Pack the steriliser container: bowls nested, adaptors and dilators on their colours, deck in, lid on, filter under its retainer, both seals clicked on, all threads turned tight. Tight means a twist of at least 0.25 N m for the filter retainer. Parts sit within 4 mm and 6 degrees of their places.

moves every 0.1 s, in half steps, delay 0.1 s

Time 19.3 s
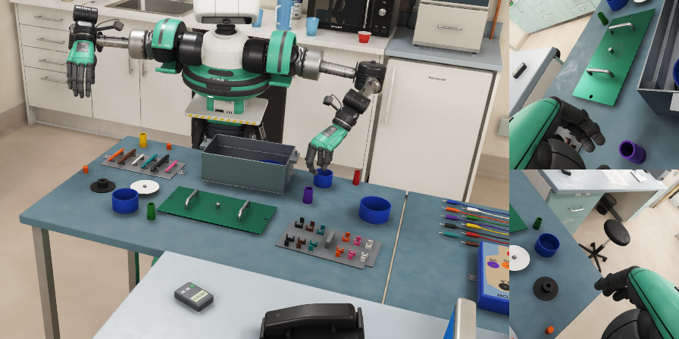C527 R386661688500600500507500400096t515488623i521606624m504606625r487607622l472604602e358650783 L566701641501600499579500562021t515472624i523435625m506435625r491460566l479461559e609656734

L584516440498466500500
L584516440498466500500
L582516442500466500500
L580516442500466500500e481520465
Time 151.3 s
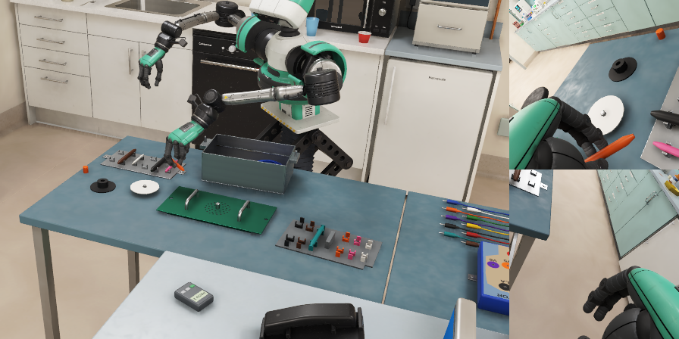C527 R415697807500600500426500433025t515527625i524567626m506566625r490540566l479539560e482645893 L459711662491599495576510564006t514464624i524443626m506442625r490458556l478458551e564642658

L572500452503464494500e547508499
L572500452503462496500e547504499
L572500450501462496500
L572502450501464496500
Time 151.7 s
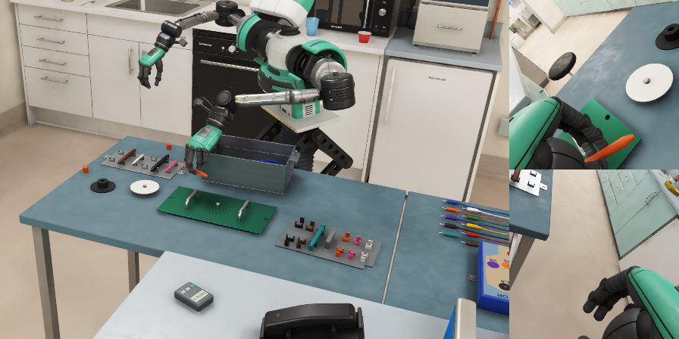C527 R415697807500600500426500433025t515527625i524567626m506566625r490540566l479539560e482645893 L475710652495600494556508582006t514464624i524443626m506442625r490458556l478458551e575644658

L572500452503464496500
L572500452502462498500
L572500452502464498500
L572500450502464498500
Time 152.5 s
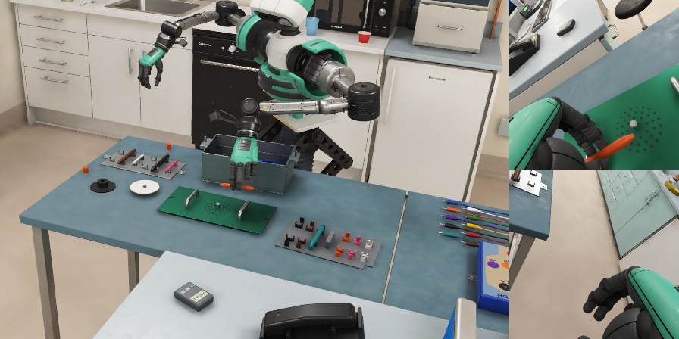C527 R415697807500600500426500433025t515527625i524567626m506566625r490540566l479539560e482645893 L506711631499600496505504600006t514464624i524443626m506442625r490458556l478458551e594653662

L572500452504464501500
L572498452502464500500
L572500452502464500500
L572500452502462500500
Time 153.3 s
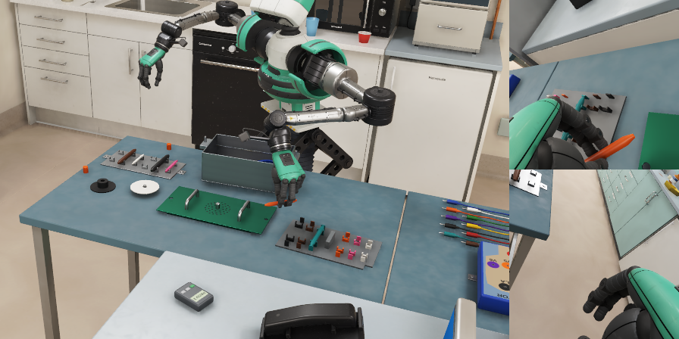C527 R415697807500600500426500433025t515527625i524567626m506566625r490540566l479539560e482645893 L537710610498600501453499588006t514464624i524443626m506442625r490458556l478458551e605657668

L570500454502464502500
L572500454502464502500e502506502
L572500452502464500500e498508500
L572498452502464500500
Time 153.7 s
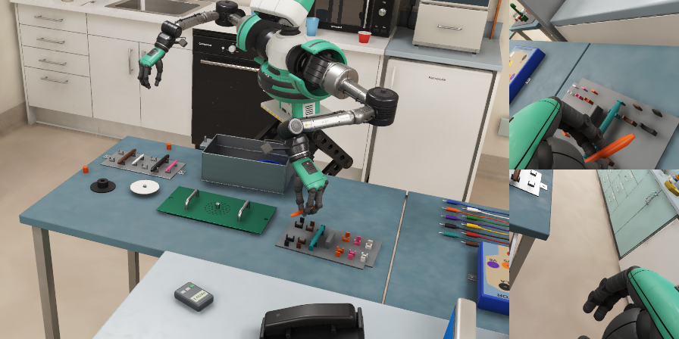C527 R415697807500600500426500433025t515527625i524567626m506566625r490540566l479539560e482645893 L553711600497600502431496572006t514464624i524443626m506442625r490458556l478458551e606658668

L570498452502462500500
L570500452502462500500t503488496m500504498r500499500
L568506456502466500500
L559516461502472500500
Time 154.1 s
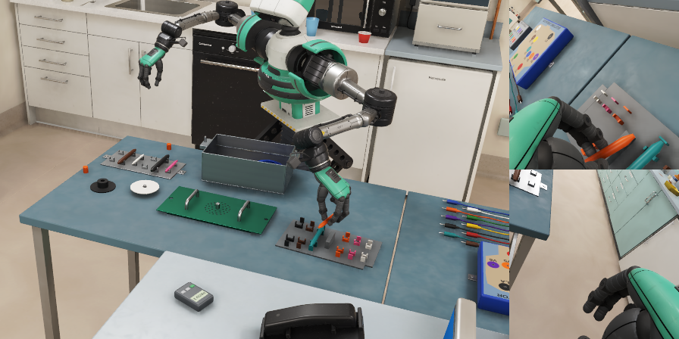C527 R415697807500600500426500433025t515527625i524567626m506566625r490540566l479539560e482645893 L568711589495600503414495550006t515464624i524443626m506442625r490457556l478458551e603656667

L541528472500480500500
L518536487500490500500
L505530497
hold
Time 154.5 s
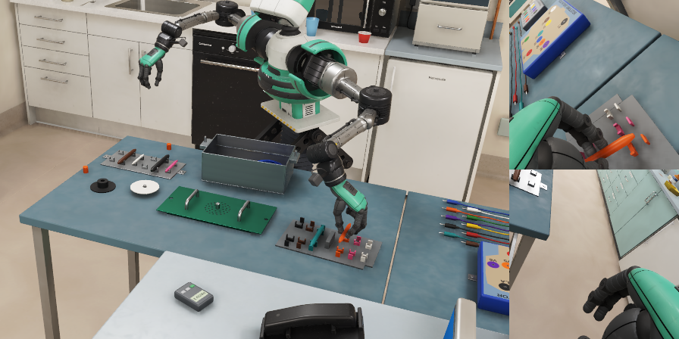C527 R415697807500600500426500433025t515527625i524567626m506566625r490540566l479539560e482645893 L575717584495600503408494539006t515464624i524443626m506442625r490457556l478458551e600655665

L500502502
hold
hold
L498508500500496500500
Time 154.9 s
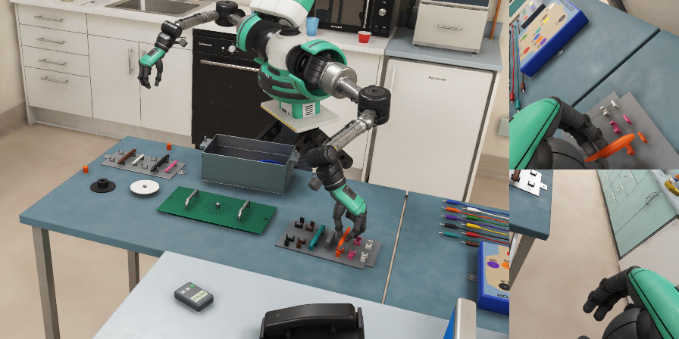C527 R415697807500600500426500433025t515527625i524567626m506566625r490540566l479539560e482645893 L575718585495600503408494539006t515464624i524443626m506442625r490457556l478458551e600655665

L498518500500492500500
L498524500
L500520502500498500500
L502512500
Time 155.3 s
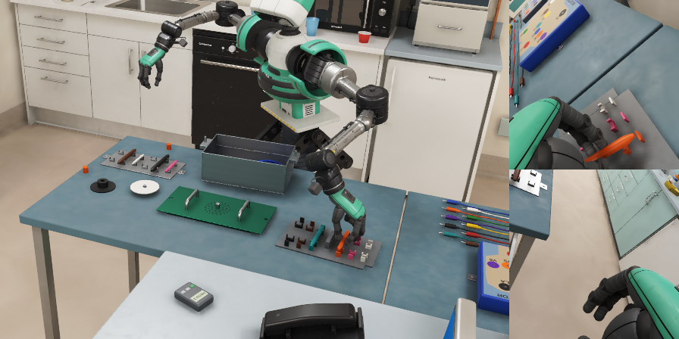C527 R415697807500600500426500433025t515527625i524567626m506566625r490540566l479539560e482645893 L575722585495600503407494536006t515464624i524443626m506442625r490457556l478458551e598655664

hold
L500500500
hold
Lt501491497i499506498m500503499
Lt500497499i500502499m500501499
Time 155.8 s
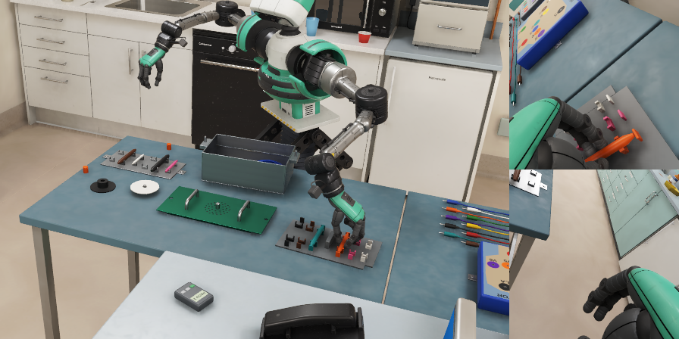C527 R415697807500600500426500433025t515527625i524567626m506566625r490540566l479539560e482645893 L575723585494600503407494536006t515464624i524443626m506442625r490457556l478458551e598655664

L500498502t500501500i500499500m500499500
Lt500501500i500498500m500499500
Lt500502500i500498500m500498500
Lt500502500i500498500m500497500
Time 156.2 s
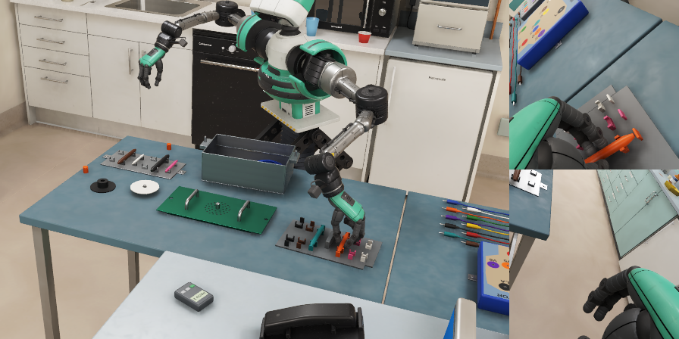C527 R415697807500600500426500433025t515527625i524567626m506566625r490540566l479539560e482645893 L575723585494600503407494536009t515466625i524441626m506440625r490457556l478458551e598655664

Lt500503500i500497500m500497500
Li499497500m500499500r500500503l500501501
Lr500500504l501502505
Lr500501504l500502504
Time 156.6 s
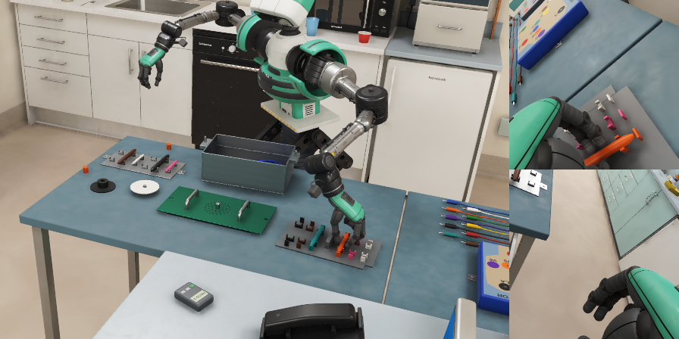C527 R415697807500600500426500433025t515527625i524567626m506566625r490540566l479539560e482645893 L575723585494600503407494536015t514468625i524438626m506438625r490457558l478459551e598655664

Lr500502506l501502504
Ll500501505
L500494500r500502503
L500476500r500500502l500500502
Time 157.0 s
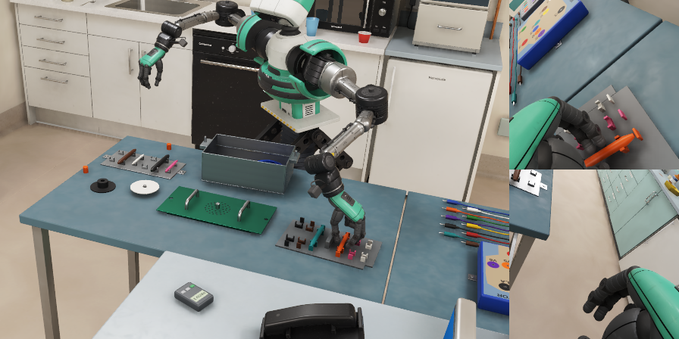C527 R415697807500600500426500433025t515527625i524567626m506566625r490540566l479539560e482645893 L575723585494600503407494536016t514469625i523437626m506438625r490459564l479461558e598655664

L497458504500502500500i500501500r500500502l501500501
L484446514500510500500r500500501
L463442527498520498500
L448460538498528498500
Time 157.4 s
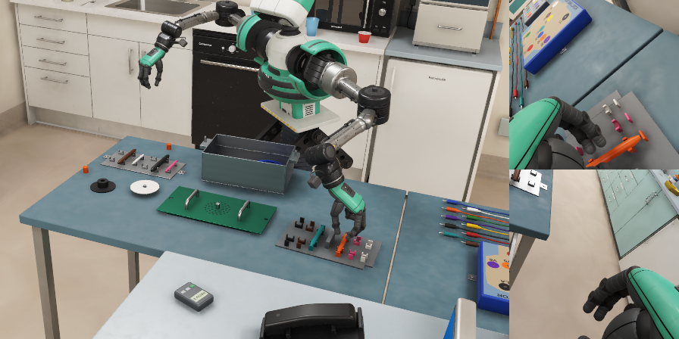C527 R415697807500600500426500433025t515527625i524567626m506566625r490540566l479539560e482645893 L573713587495600503409494540015t514469625i523438626m506438625r490459566l479461560e602656666

L436484545498534498500e518512513
L432498546498536498500e513514508
L430498546498538498500
L432498548499538496500
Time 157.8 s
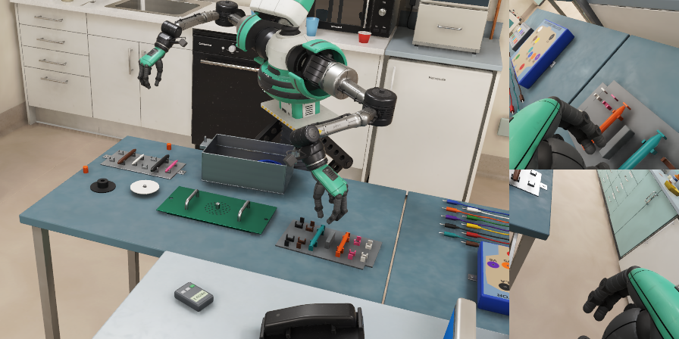C527 R415697807500600500426500433025t515527625i524567626m506566625r490540566l479539560e482645893 L559710596497600502422497562015t515469625i523438626m506438625r490459566l479461560e605658668

L432496548498538498500
L430496548498538498500
L430498548498538498500
L432498546498538498500
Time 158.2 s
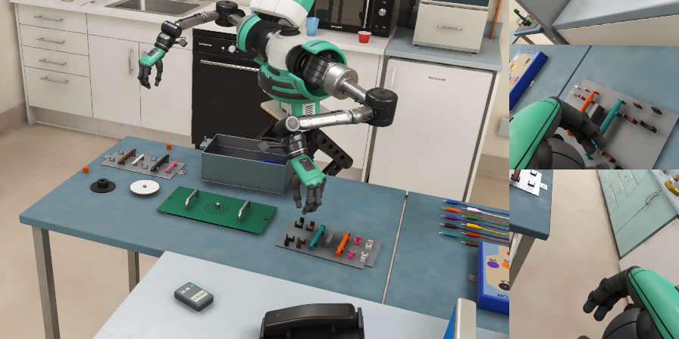C527 R415697807500600500426500433025t515527625i524567626m506566625r490540566l479539560e482645893 L544709607500600500442500582015t515469625i523438626m506438625r490459566l479461560e604657668

L432496546498536498500
L432496548498536498500
L430496548498538498500
L430496548498538498500
